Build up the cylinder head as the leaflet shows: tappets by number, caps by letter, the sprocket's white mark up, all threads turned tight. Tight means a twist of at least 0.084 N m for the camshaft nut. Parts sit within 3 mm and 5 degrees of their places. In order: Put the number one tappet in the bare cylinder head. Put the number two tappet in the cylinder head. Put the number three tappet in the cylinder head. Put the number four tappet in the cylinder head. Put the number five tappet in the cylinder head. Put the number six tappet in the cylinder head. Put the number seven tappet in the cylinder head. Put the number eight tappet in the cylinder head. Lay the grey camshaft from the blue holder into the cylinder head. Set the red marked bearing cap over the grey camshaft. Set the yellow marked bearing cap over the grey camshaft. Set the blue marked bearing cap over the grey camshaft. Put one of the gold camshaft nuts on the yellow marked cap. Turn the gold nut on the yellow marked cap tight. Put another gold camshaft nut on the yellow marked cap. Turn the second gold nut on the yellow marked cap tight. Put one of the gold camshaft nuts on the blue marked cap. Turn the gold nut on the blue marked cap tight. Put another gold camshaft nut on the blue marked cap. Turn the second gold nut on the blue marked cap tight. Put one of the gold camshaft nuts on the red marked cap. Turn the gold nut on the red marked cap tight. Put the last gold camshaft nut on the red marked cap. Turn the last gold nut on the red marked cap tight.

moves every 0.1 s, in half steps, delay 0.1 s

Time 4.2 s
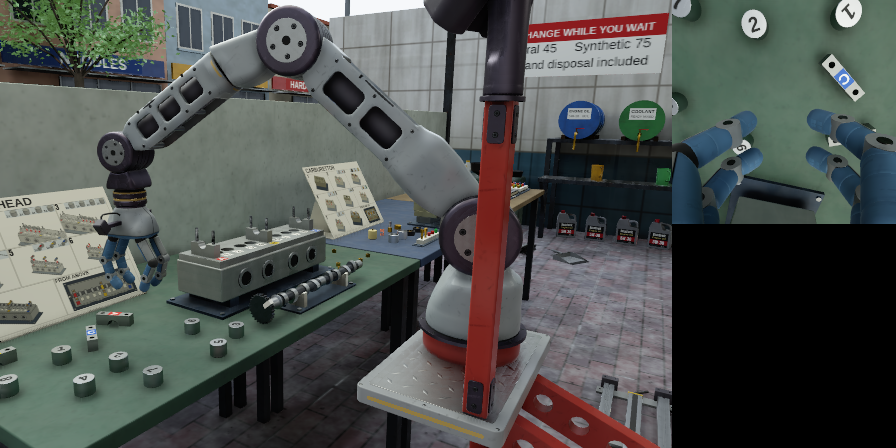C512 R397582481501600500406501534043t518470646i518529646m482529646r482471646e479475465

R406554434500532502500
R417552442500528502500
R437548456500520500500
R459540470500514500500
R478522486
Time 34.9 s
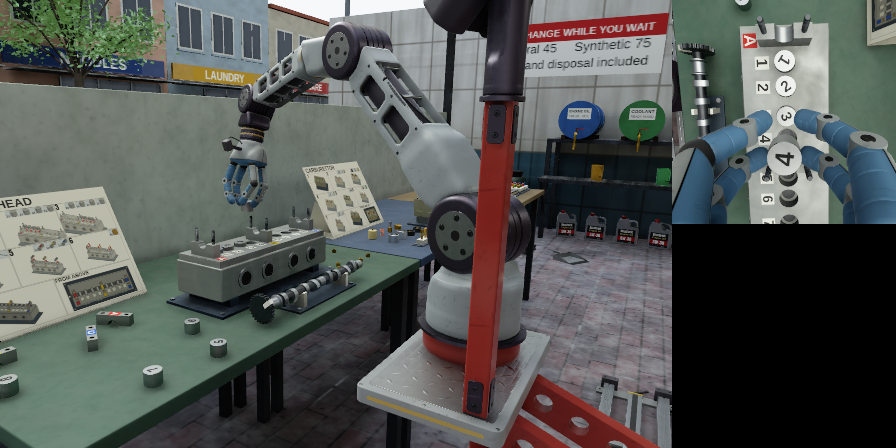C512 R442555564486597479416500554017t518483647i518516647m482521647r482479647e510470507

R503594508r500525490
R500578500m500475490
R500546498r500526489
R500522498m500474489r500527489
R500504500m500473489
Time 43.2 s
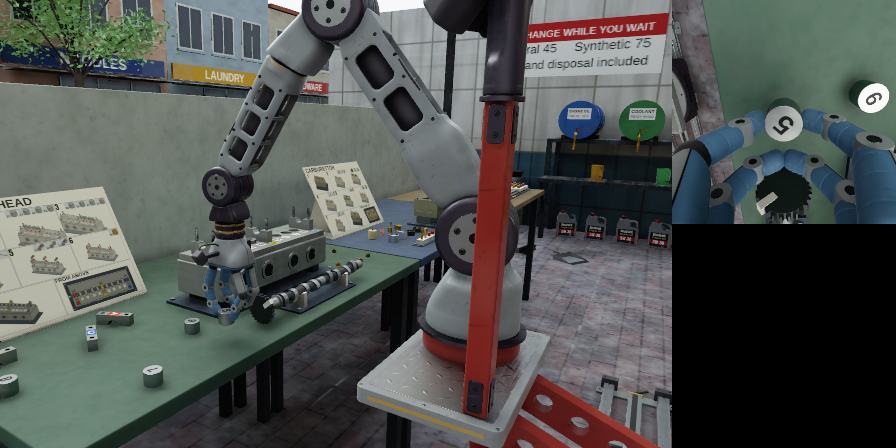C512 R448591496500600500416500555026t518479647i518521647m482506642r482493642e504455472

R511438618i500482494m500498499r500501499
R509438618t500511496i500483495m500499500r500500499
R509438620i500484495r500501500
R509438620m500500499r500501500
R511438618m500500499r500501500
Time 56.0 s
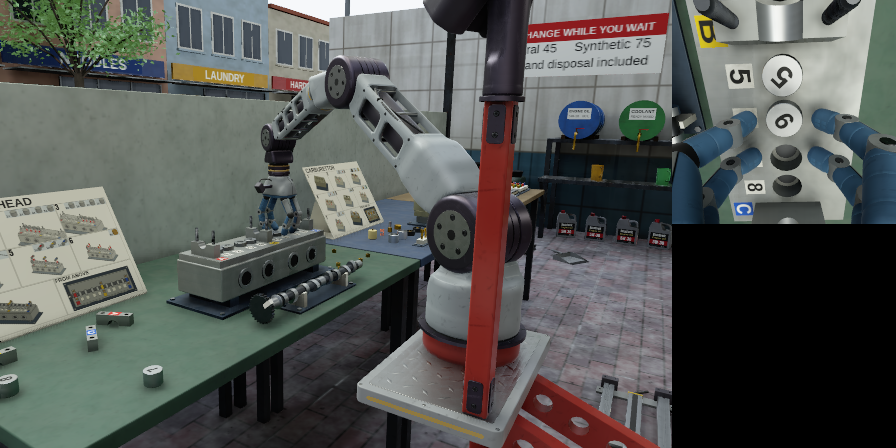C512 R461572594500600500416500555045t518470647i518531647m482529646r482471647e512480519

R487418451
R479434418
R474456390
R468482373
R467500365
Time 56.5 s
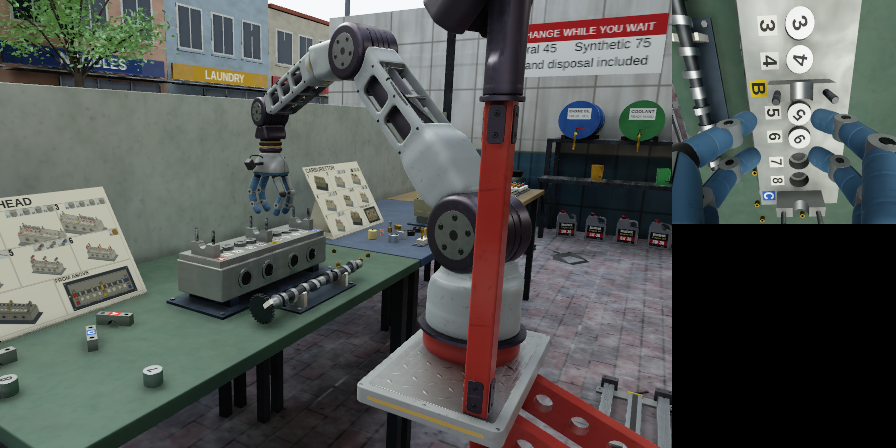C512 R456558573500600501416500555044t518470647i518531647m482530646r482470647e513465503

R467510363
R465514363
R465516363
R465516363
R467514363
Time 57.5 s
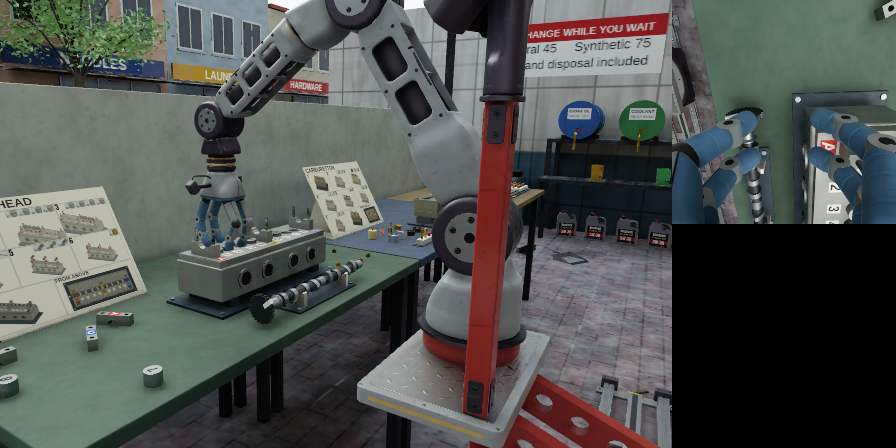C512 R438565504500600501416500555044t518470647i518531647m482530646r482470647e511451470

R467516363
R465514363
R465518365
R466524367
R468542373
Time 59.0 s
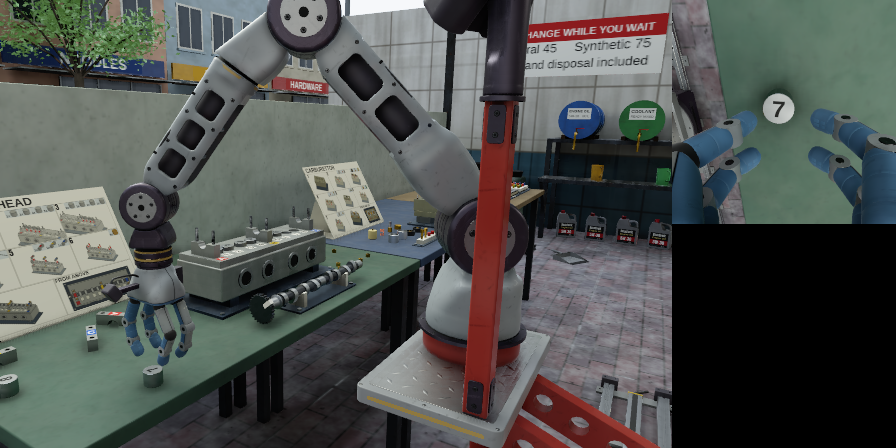C512 R425597449500600500416500554044t518470647i518530647m482530646r482470647e488464449

R502516496
R505534491t500502500i500498500m500499501r500502500
R505540493t500505500i500494500m500496501r500506500
R502532498t500508500i500491500m500492500r500509500
R500518500t500510500i500489500m500489500r500511500
Rt500505500i500495500m500494500r500506500
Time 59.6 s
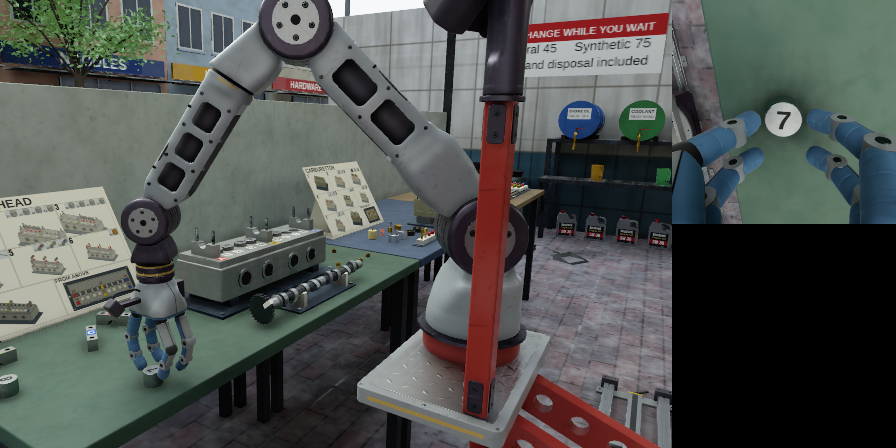C512 R425605448500600500416500554032t518476647i518524647m482525647r482476647e484467448

Rt501500500i500499500m500495500r500505500
Rt500504498i500493497m500496498r500505498
Rt500511496i500484494m500487495r500513495
Rt500517494i500476491m500480491r500520491
Rt500518494i500476491m500482492r500518492
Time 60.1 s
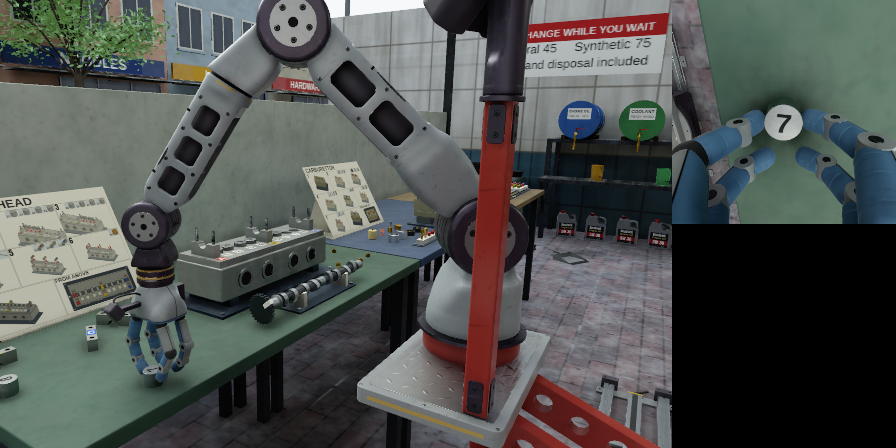C512 R426605448500600500416500554027t518479646i518521646m482513644r482489644e484467448

R501492506i500475491
R503476514m500491496
R510460535m500492497
R517452563i500476491r500507497
R524452592t500516494i500477491m500493497
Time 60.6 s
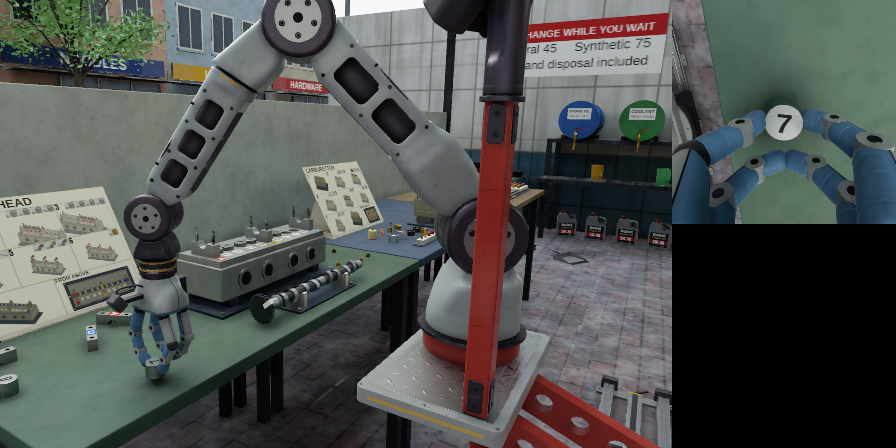C512 R427600452500600500416499554026t518480647i518521647m482507642r482495641e489463452

R530450609i500478492m500494498r500506498
R531450619t500515495i500479492m500495498r500505498
R534452625t500514495
R534454625i500480493m500496498
R534454625r500504498
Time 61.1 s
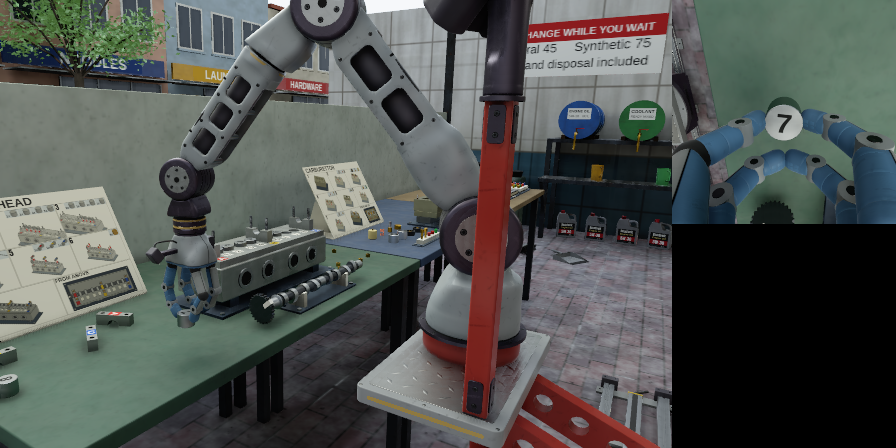C512 R434587481499600500416500554026t518479647i518521647m482507642r482494642e500456465

R534454625t500513495i500481493
R534454625
R534452625
R532454625
R532454625
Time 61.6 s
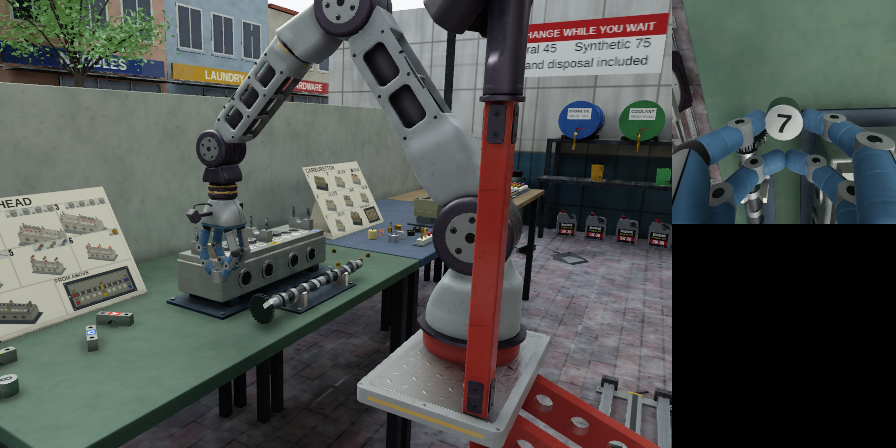C512 R443576512499600500416500554026t518479647i518521647m482507642r482494642e509454477

R534454625
R534454625
R534454625
R532454625
R534452625
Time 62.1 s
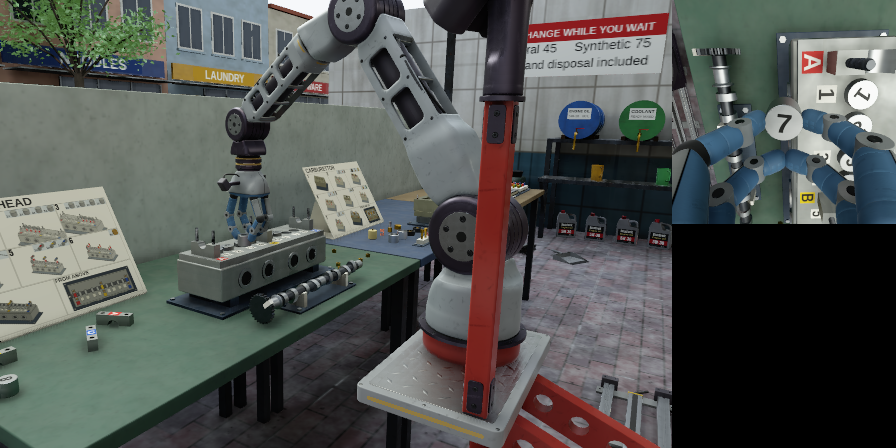C512 R451564544500600500416500554026t518479647i518521647m482507642r482494642e514456490

R534454625
R534454625500500500500
R532456627
R532456627
R532468625
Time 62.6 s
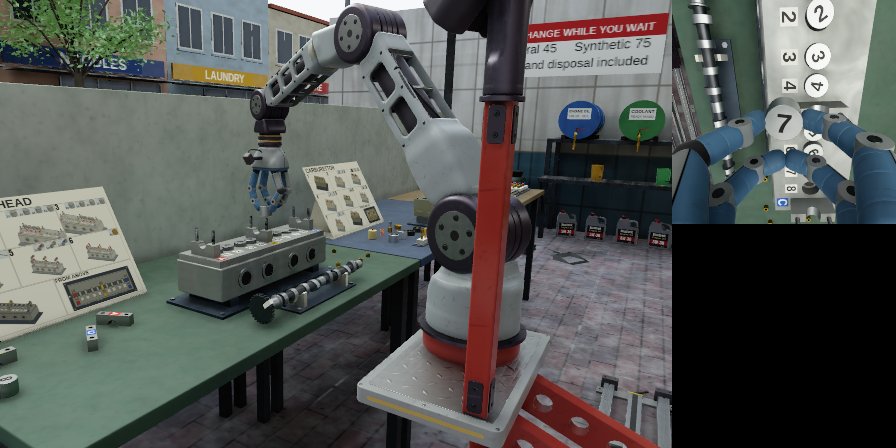C512 R460552576500600500416500554026t518479647i518521647m482507642r482494642e516465506

R531484621
R528512608
R523538584
R514568555
R507590531
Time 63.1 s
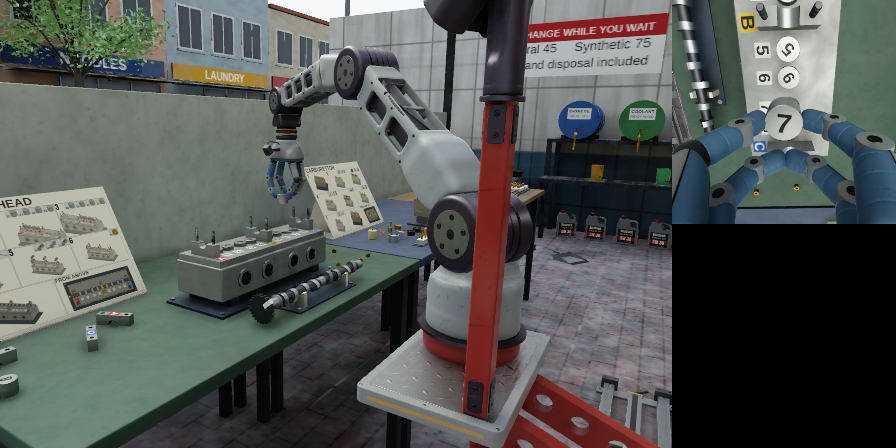C512 R467554602500600500416500554026t518479647i518521647m482507642r482494642e515481522

R501592512
R500576502i501481493
R500548500i501481493
R500522500i501481493
Ri501481493
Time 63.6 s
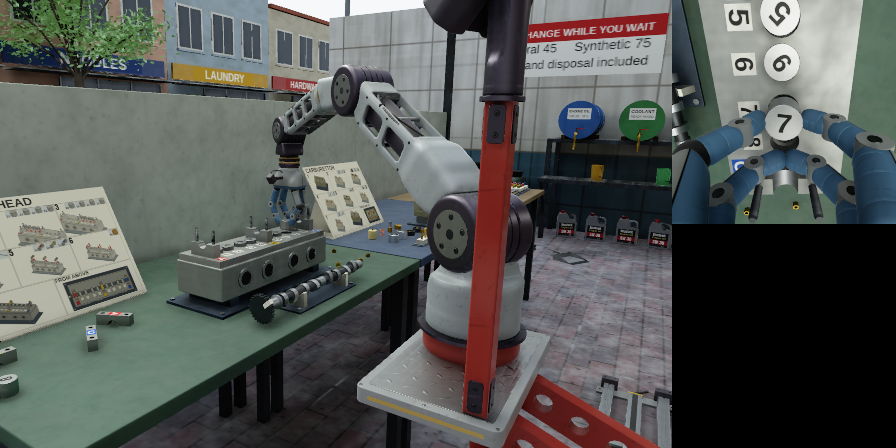C512 R467572605500600500416500554026t518479647i518521647m482507642r482494642e514486525

Ri501481493
Ri501481493
R500500500i501481493
R500502500i501481493
R502504500i502481493
R502508500i502481493
R500510500i502481493
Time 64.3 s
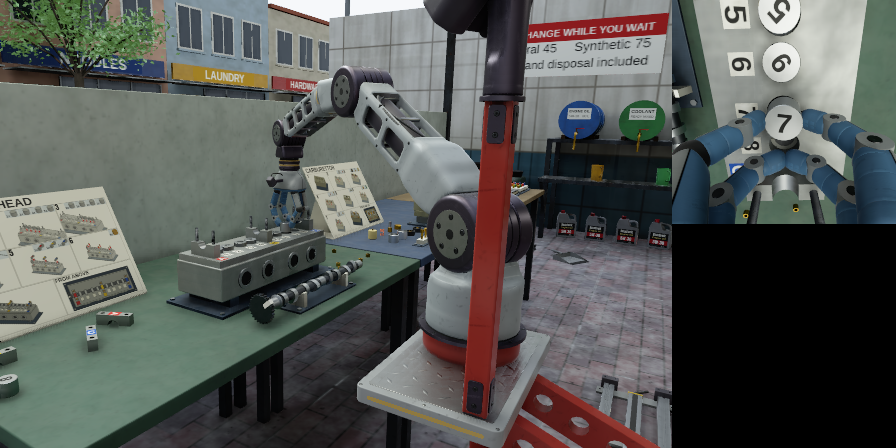C512 R467573605500600500416500554026t518479647i518521647m482507642r482494642e514486525

R500512500i502481493
R500512500t500510497i501486496m500497499r500503499
R500510500t500503499i500495499m500499500r500501500
R500508500t500499500i500501500m500501500r500499500
R500504500
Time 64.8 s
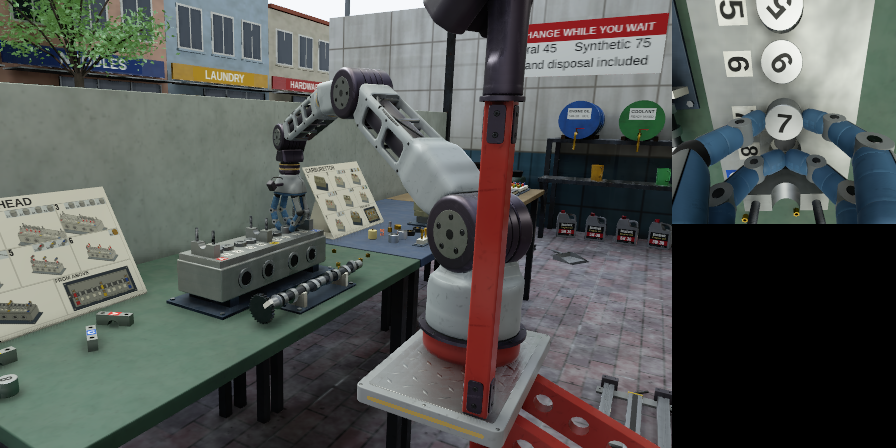C512 R467576605500600500416500554027t518479647i518522647m482507642r482494643e514487526

R500504500t500499500m500501500r500499500
Ri500500499m500501500r500499500
Rt500497500i500503500m500503500r500497500
Rt500493500i500507500m500511502r500489502
Rt500491500i500511500m500517503r500481503
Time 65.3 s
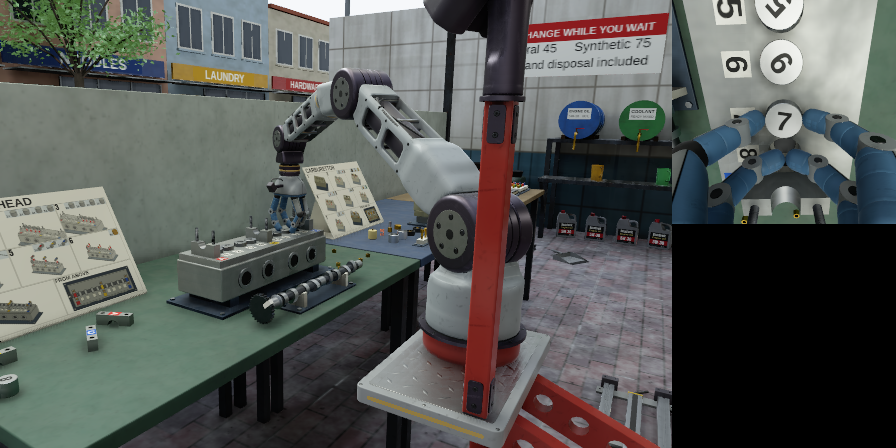C512 R467576605500600500416500554032t518476647i518524647m482510642r482491642e514487526

Rt500495499i500511499m500517503r500482503
Ri500509499m500512502r500487502
Rt500501500i500503500
R498480496i500497500m500503501r500496501
R497450492i500495501m500502501
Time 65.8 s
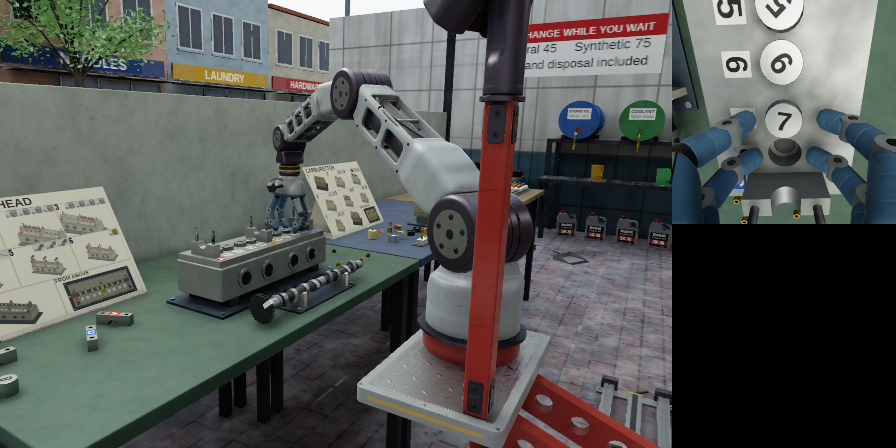C512 R467576605500600500416500554050t518470646i518536646m482528646r482472646e514486526

R487426477i500495500
R473422457498500500500
R456432428496500500500
R444450405496500502500i500499500
R434472390496500502500
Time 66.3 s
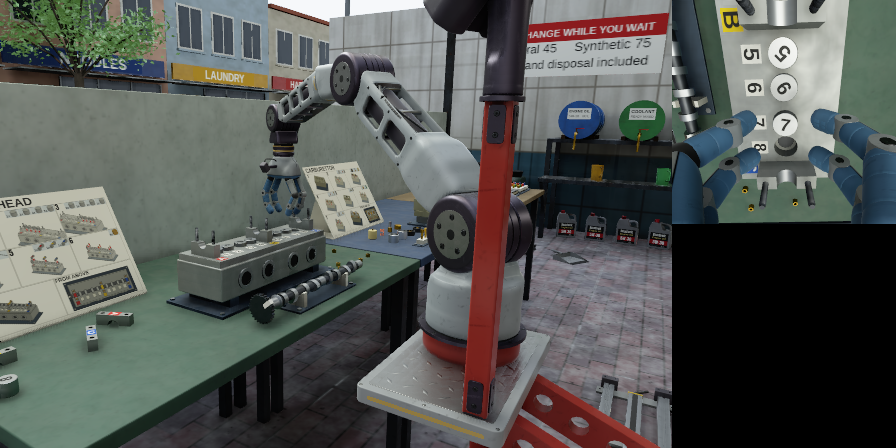C512 R461559594499600499416500554045t518470647i518530646m482530647r482470647e513475516

R431486385496500502500
R431496385494500503500
R431498383494500503500
R429502383494500503500
R429500383494500503500
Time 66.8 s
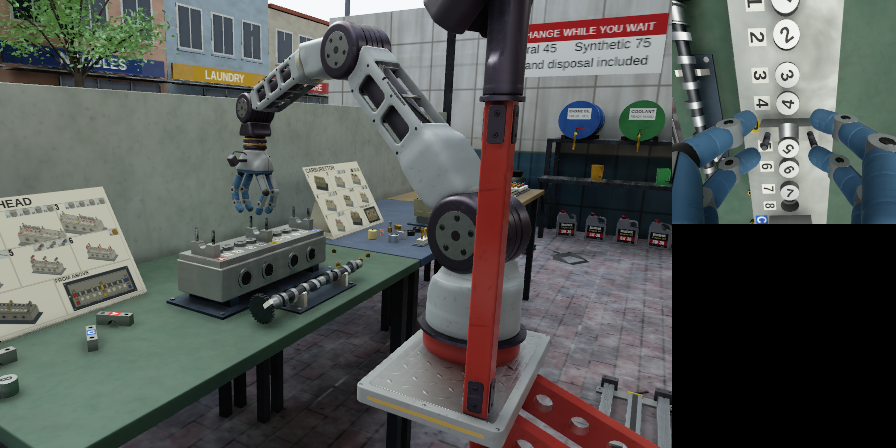C512 R444557565497600496416500554044t518470647i518530646m482530647r482470647e508466500

R429500383494500503500
R429498383496500504500
R431500383496500504500
R431500385494500503500
R429502385494500503500
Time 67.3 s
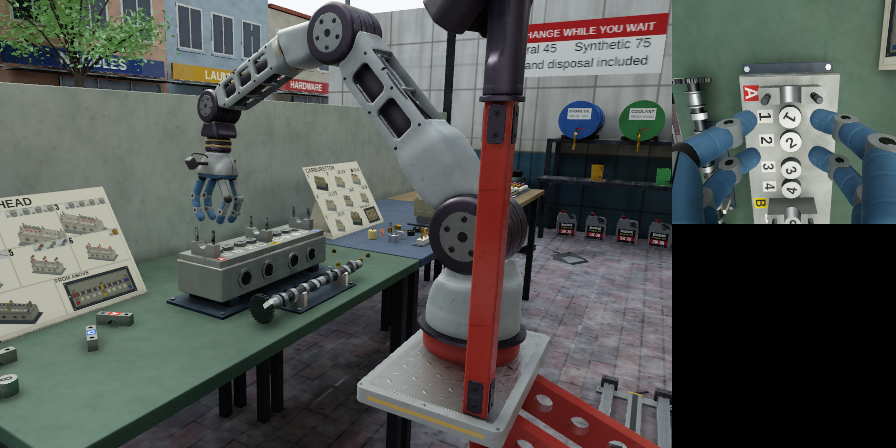C512 R426557535494600492416499554044t518470647i518530646m482530647r482470647e502462487

R429502385494500503500
R431498383
R429500385494500503500
R429500383494500505500
R429500385494500505500
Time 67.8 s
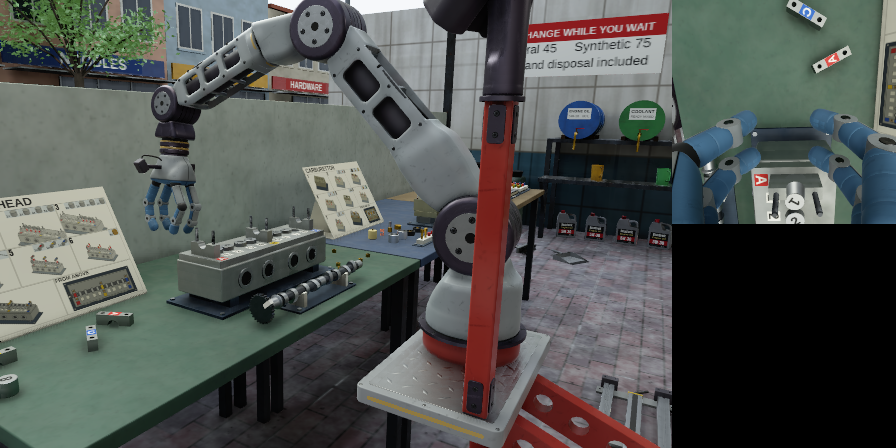C512 R408557506493599488416500554044t518470647i518530646m482530647r482470647e494464476

R431498383
R429500385496500502500
R429502385494500503500
R429500385494500505500
R429500383494500505500
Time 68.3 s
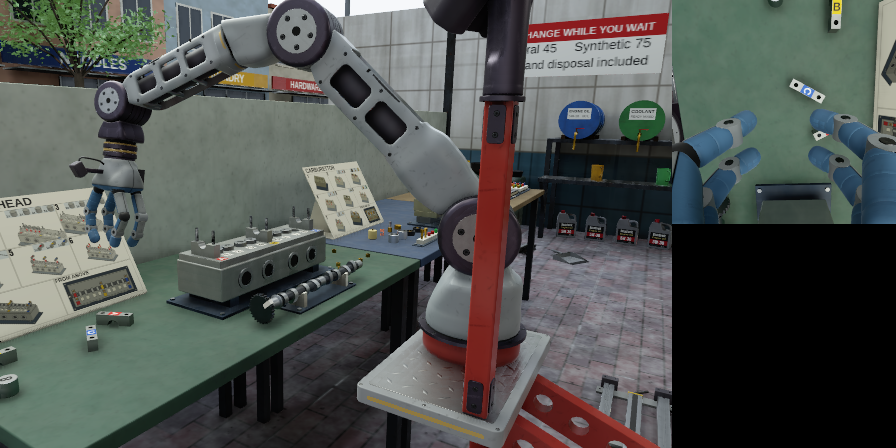C512 R391557476491598485416500554044t518470647i518530646m482530647r482470647e484469464

R429500383
R429506385494500503500
R431512385
R434530392494500505500
R441552404
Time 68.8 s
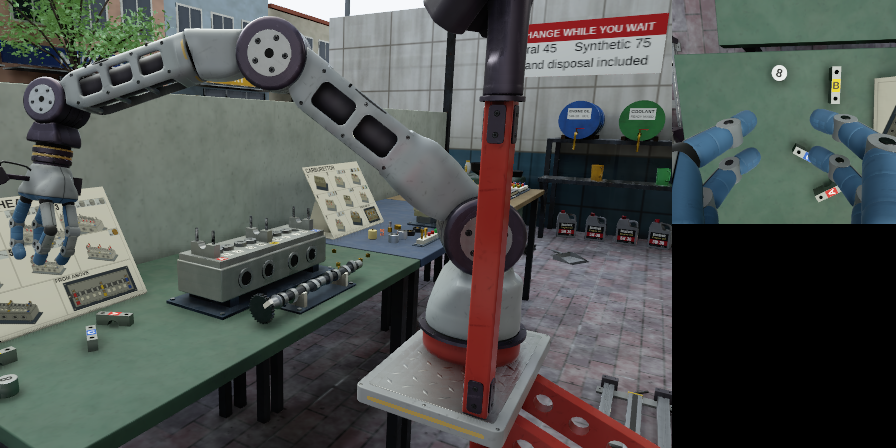C512 R373558447488598481416500554044t518470647i518530646m482530647r482470647e472481452

R456580428
R471604451498500502500
R483618476
R493618491
R500604498
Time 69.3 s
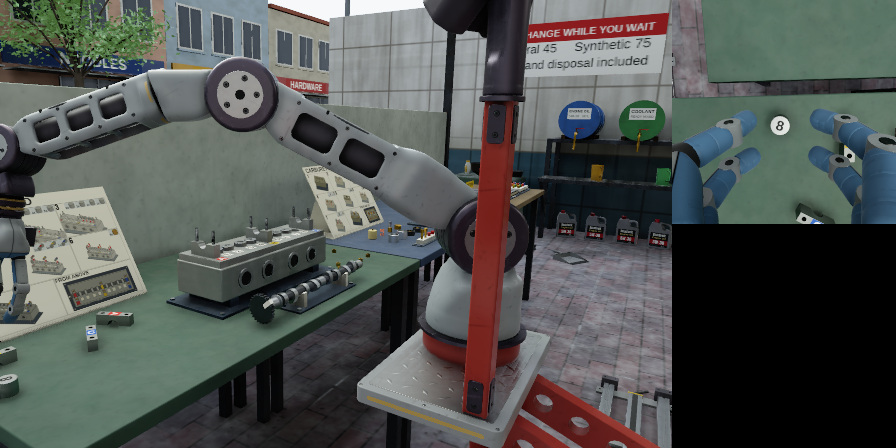C512 R364581433487597480416500554044t518470647i518530646m482530647r482470647e463496447

R500582500
R500552502
R500524502
hold
hold
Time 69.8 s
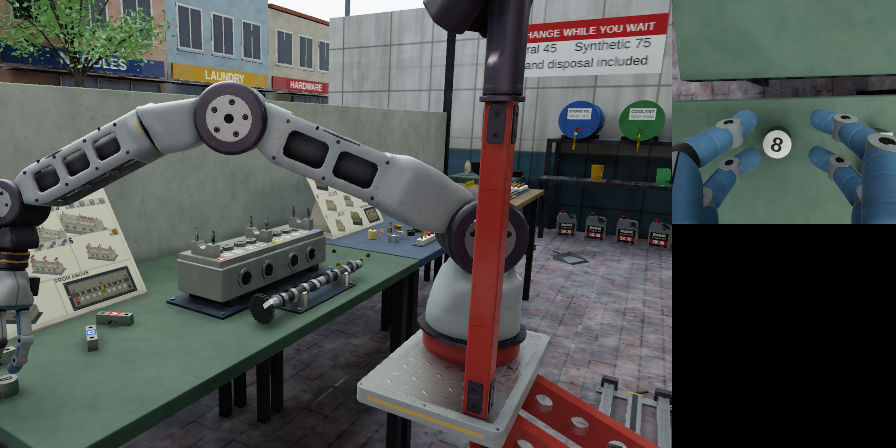C512 R364596433486597480416500554044t518470647i518530646m482530647r482470647e461501447

R505516493
R509532487t500502500i500499500m500498500r500502500
R507540487t500506500i500495500m500494500r500505500
R503534494t500509500i500492500m500491500r500509500
R500520498t500511500i500489500m500489500r500511500
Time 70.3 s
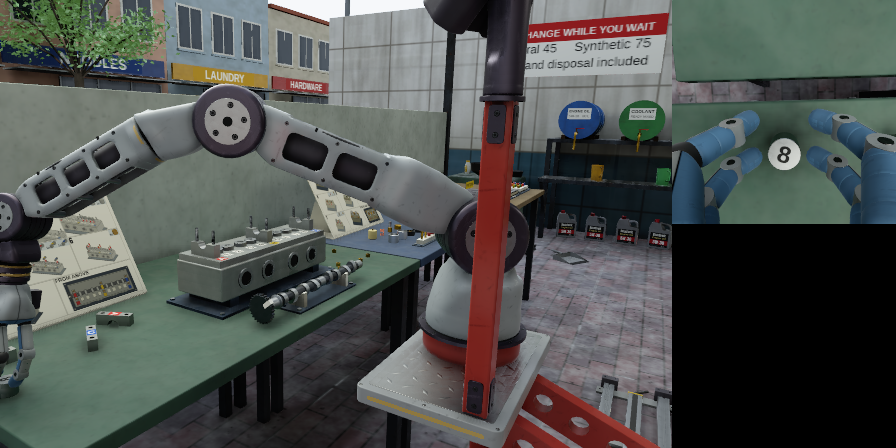C512 R366603431486597480416500554035t518475647i518526646m482525647r482474647e460502446

R500508500t500505500i500496500m500495500r500505500
Rt500504500i500495500m500500499r500500499
Rt500502499i500498499m500495498r500504498
Rt500507497i500491497m500488496r500512496
Rt500512495i500484494m500479493r500520494
Rt500514494i500480492m500475490r500525491
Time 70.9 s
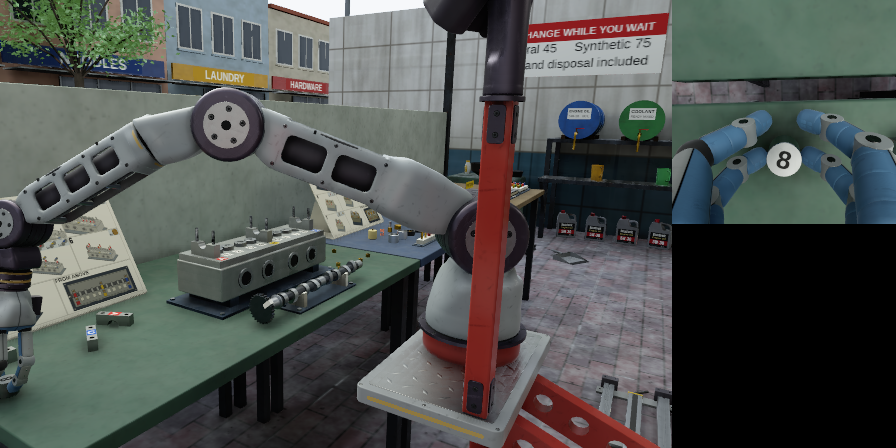C512 R366604431486597480416500554014t518486645i518516645m482521646r482478646e460503446

R500486500m500475490
R500462500t500503499i500495498m500478492r500522492
R500430500t500490505i500512506m500496501r500505501
R500402500m500495500r500506500
R500382500m500494500r500507500
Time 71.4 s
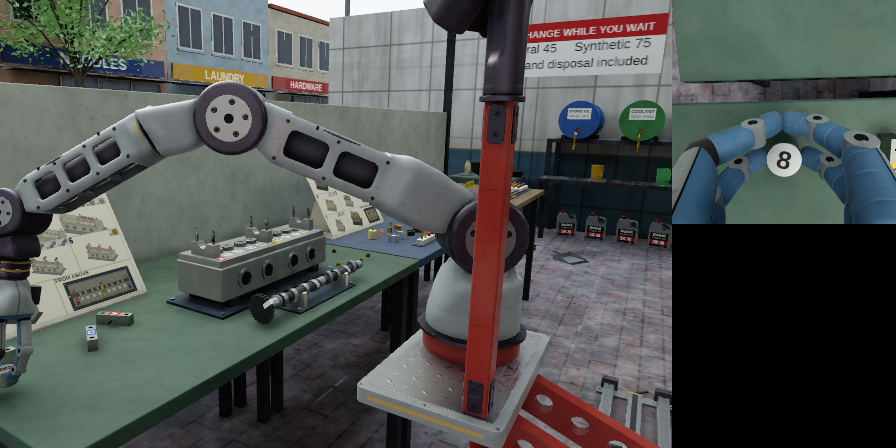C512 R366595431486597480416500554005t518489645i518509644m482522648r482478647e463497446

R500368502m500492499r500508499
R508372515t500499500m500491498r500509498
R520380534m500490497r500510497
R536404558m500489497
R551426583m500488496r500511496
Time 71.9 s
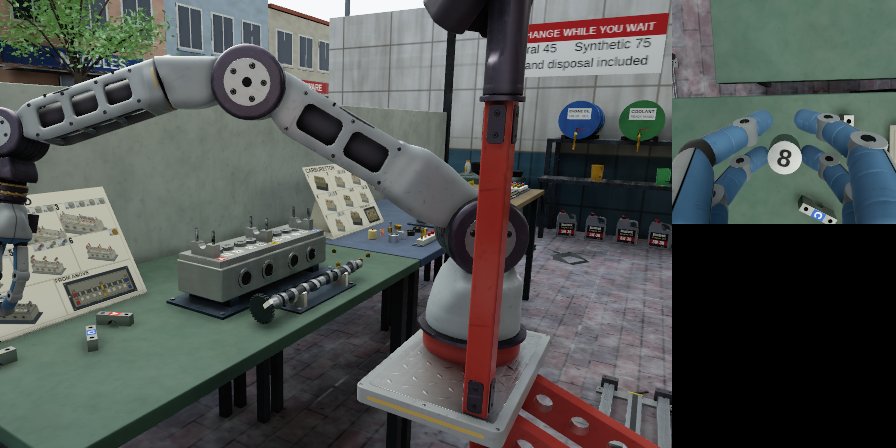C512 R368564435486597480416499554018t518483647i518517647m482522648r482479648e471483449

R559452602r500512496
R566472614m500487495r500513496
R569486617m500486495r500513495
R571492619m500485495r500514495
R571496619m500485495r500515495
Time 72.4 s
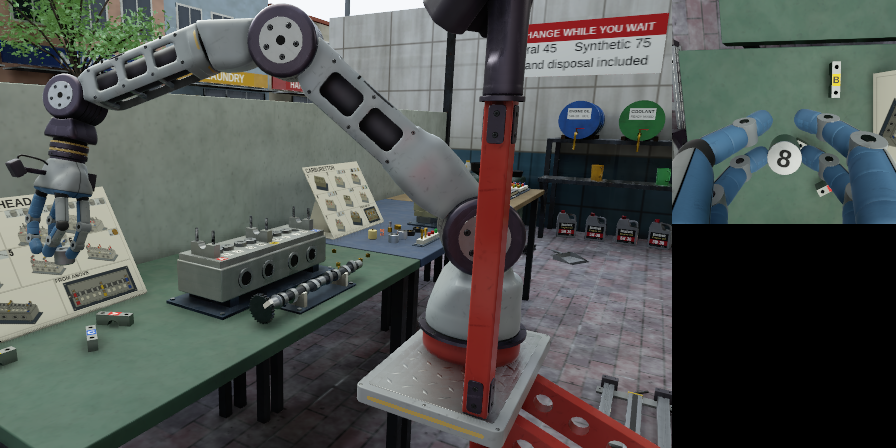C512 R384555462486597479416499554018t518483647i518517647m482521648r482479648e484468462

R571496617m500484494r500516495
R569496617m500483494r500516494
R569496619m500483493r500517494
R569496619m500482493r500518493
R571494619m500481493r500519493
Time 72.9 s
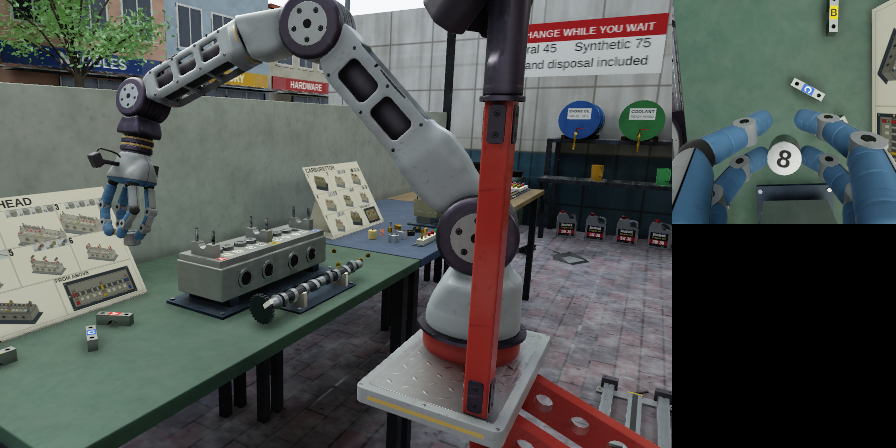C512 R401554492486597479416499554018t518483647i518517647m482521647r482479648e495462474

R569496617m500481493
R569496617500500500500m500480492r500520492
R569496617m500479492
R571494619r500521492
R569496619m500478491r500522491
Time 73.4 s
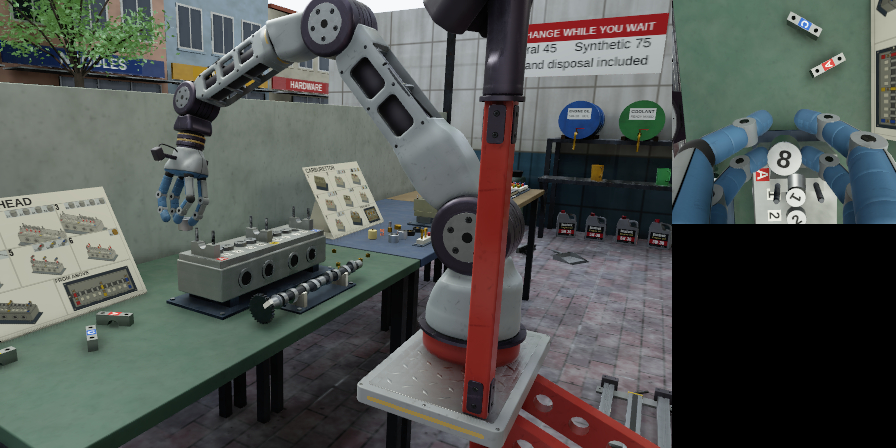C512 R419553522486597479416499554018t518483647i518517647m482521647r482479647e503461487

R569496617m500477491
R569496617r500523491
R569494619m500476490r500524490
R569496619m500475490
R569496619r500525490
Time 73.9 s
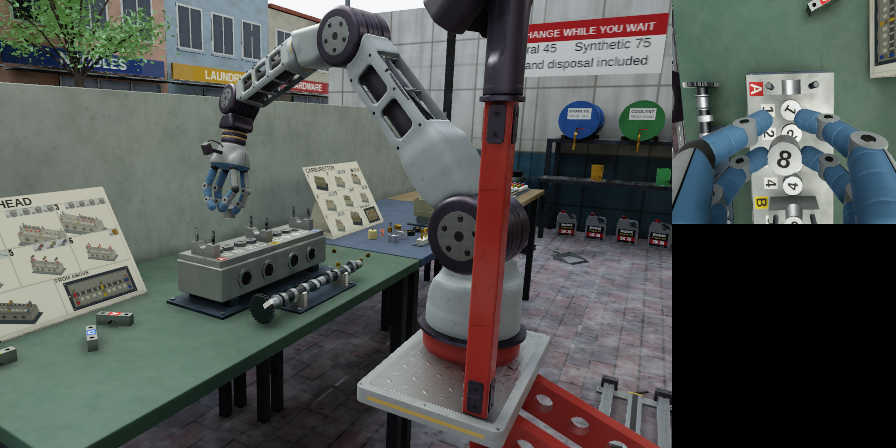C512 R436551552486597479416499554018t518483647i518517647m482521647r482479647e510465501

R569496619m500474489r500525489
R569496619r500526489
R569498619m500473489r500527489
R569502619m500472488r500527488
R567514616r500528488
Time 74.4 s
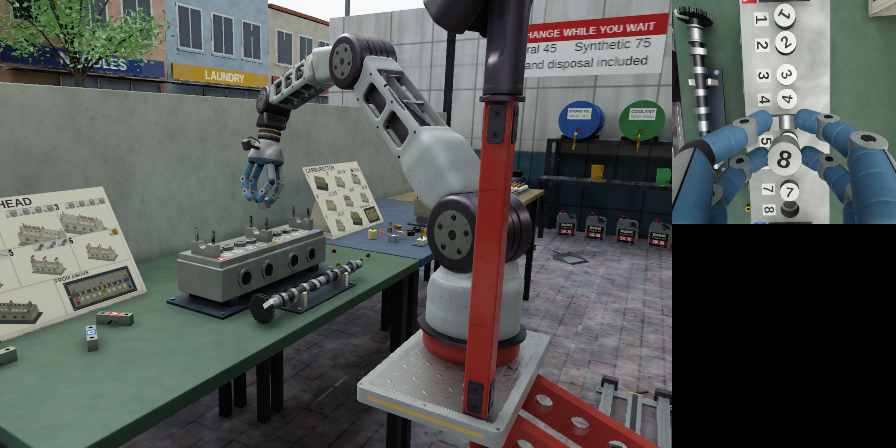C512 R454551582486597479416500554018t518483647i518517647m482521647r482479647e515477518

R562534608m500471488
R552558589m500470487r500529488
R537578564r500529487
R522578538500500500500m500469486r500530487
R510568519r500531486
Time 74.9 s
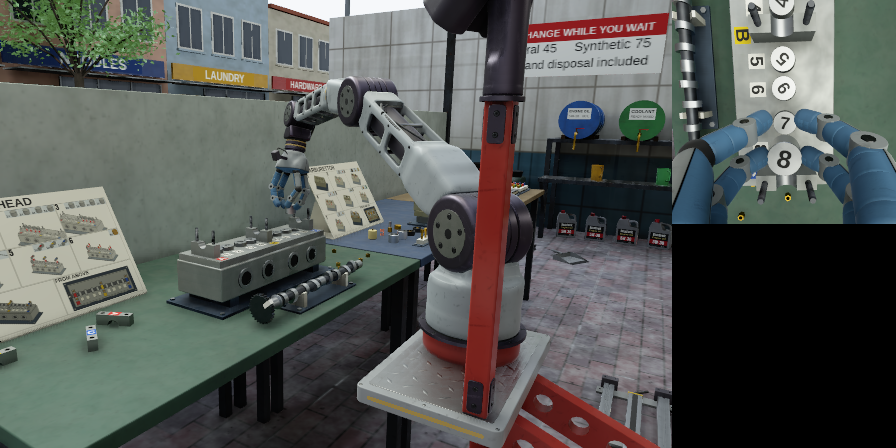C512 R467563604486597479416500554018t518483647i518517647m482521647r482479647e518494533

R505546508m500468486
R500522502m500468485r500532486
Rm500467485r500532485
Rm500467484r500533485
Rm500466484
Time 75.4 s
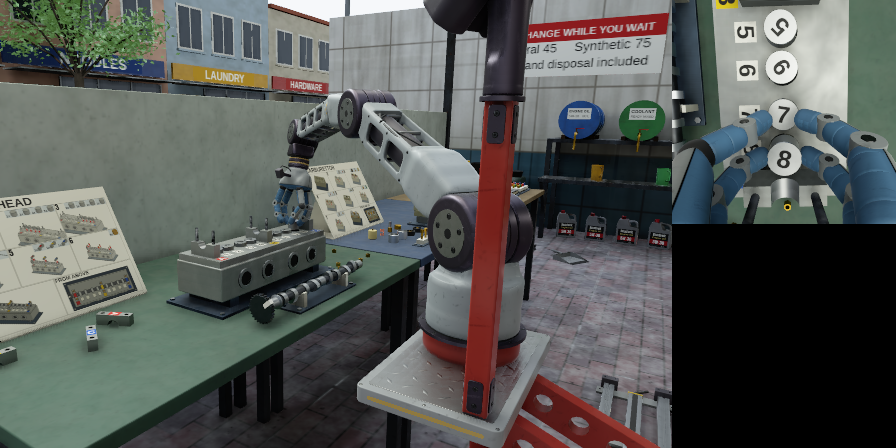C512 R468571605486597479416500554018t518483647i518517647m482521647r482479647e518497534

Rr500534484
R502500500m500465483
R502502500r500535484
R502506500m500464483r500535483
R500508500m500464482r500536483
R500512500m500463482r500536482
R500514500t500498500i500502500m500465482r500535483
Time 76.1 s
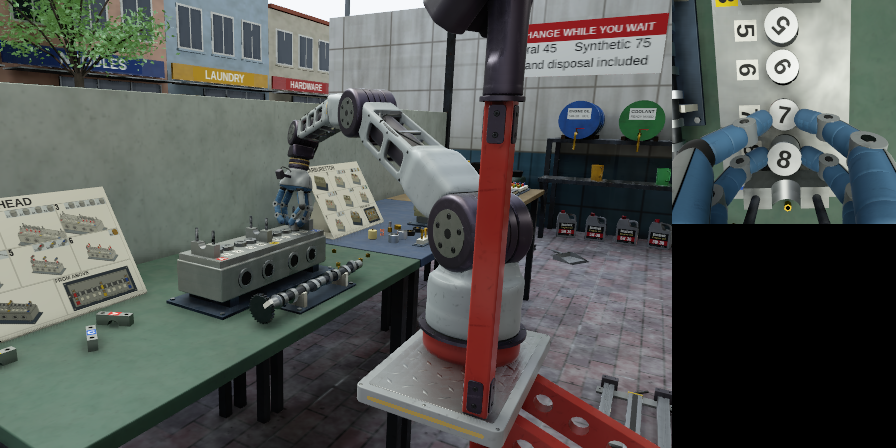C512 R468572605486597479416500554018t518483647i518517647m482520647r482480647e518497534

R500514500t500494500i500506500m500468483r500532484
R500510500t500491500i500509500m500472485r500528485
R500506500t500490500i500511500m500476486r500524487
R500504500t500492500m500478487r500521487
Rm500480489r500520489
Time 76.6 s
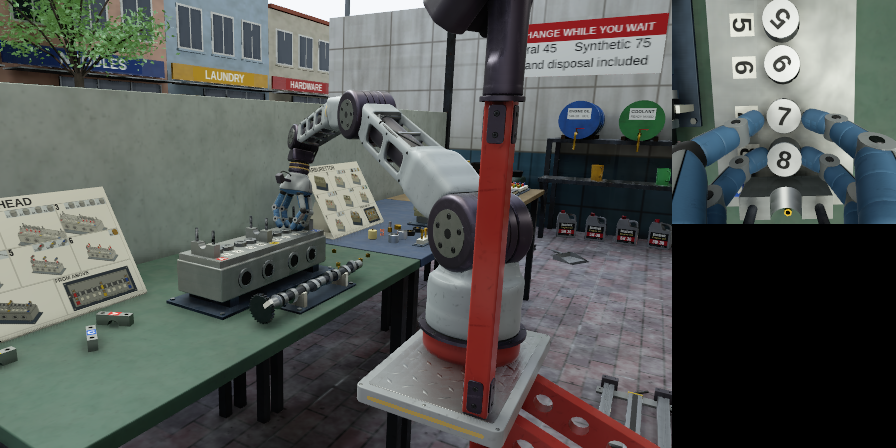C512 R468575605486597479416500554037t518473647i518526647m482520645r482479646e517497535

Rm500482491r500518490
Rm500484492r500517492
Rm500485493r500515493
Rm500486495r500514495
Rm500488496r500512496
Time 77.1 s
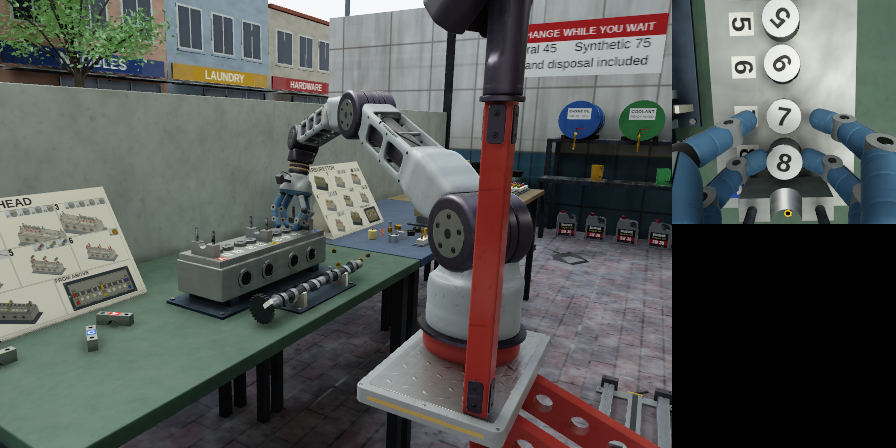C512 R468575605486597479416500554044t518470647i518529647m482521643r482479643e517497535

Rm500489497r500511497
Rm500491498r500509498
Rm500492499r500508499
Rm500494499r500506499
Rm500495500r500505500
Rm500497500r500503500
Rm500498500r500502501
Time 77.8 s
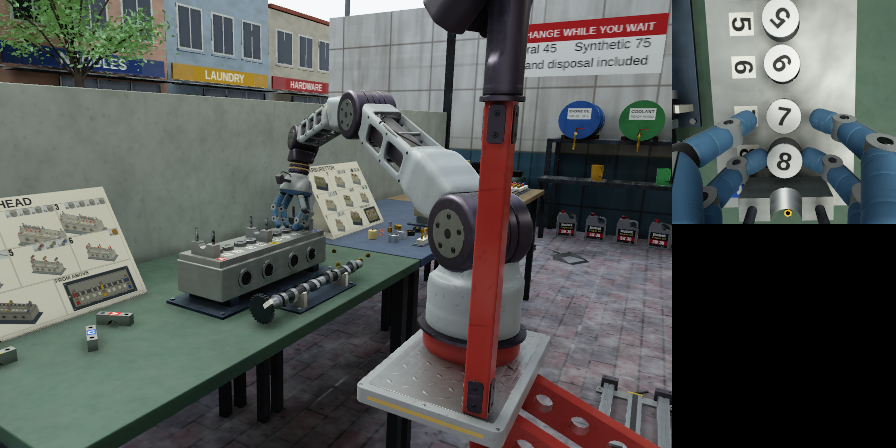C512 R468575605486597479416500554044t518470647i518529647m482522645r482478645e517497535

Rm500499500r500500501
Rm500501500r500499500
Rm500502500r500498500
Rm500503501r500497500
Rm500505501r500495501
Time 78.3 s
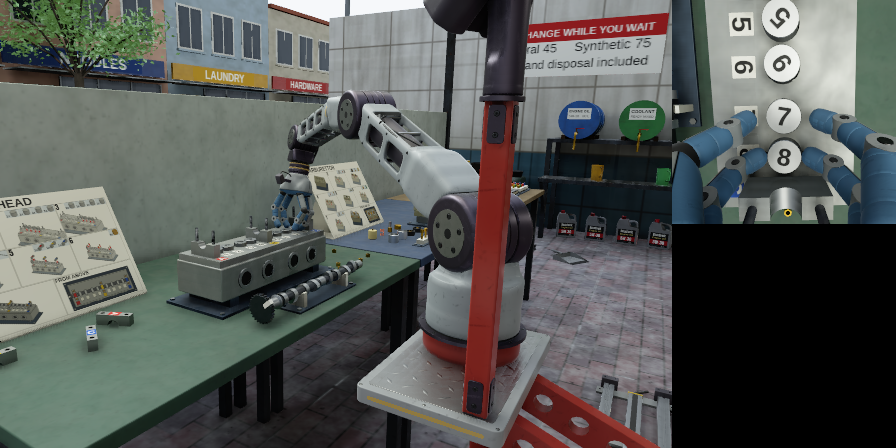C512 R468575605486597479416500554044t518470647i518529647m482524646r482476646e517497535

Rm500505501r500495501
Rm500506501r500496501
Rr500496501
Rm500504500r500497500
Rr500497500
R502492496r500497500
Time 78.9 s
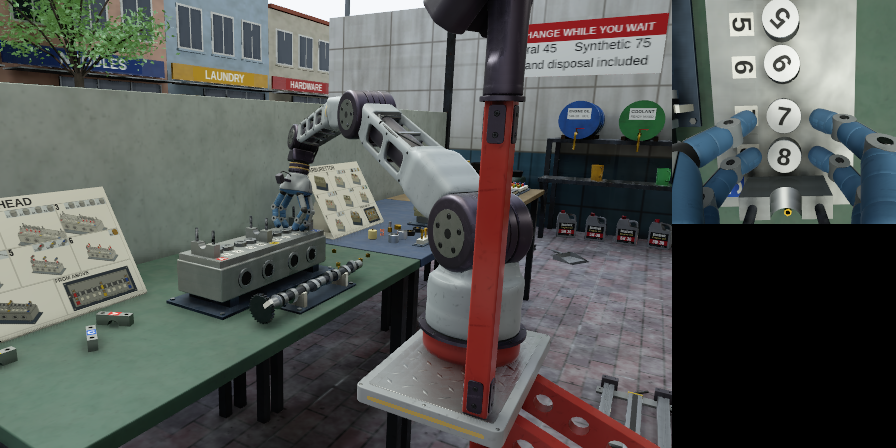C512 R468575605486597479416500554044t518470647i518529647m482531646r482471647e517497535

R503478490502500500500
R509468471504500500500t500503500i500498500m500497500r500503500
R516476446508500501500t500503499i500495498m500496499r500505499
R525488419512502501500t500509498i500487497m500488498r500513497
R532500402514502500500t500501500i500499500m500499500r500502500
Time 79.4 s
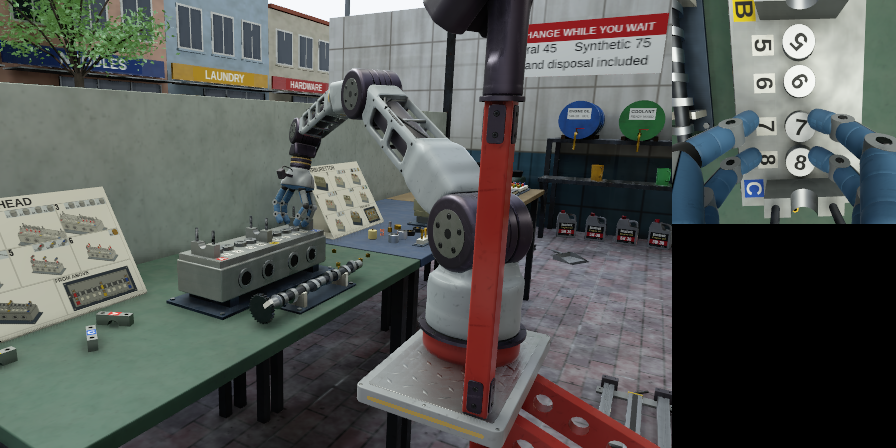C512 R471570596486598484416497555035t518474646i518524645m482527646r482474646e521480525

R535508396514500500500t500502500i500498500m500497500r500503500
R535514394514500500500t500497501i500506501m500503501r500495501
R535518394516502500500r500497501
R535520394516502500500i500503501
R535524396514500500500
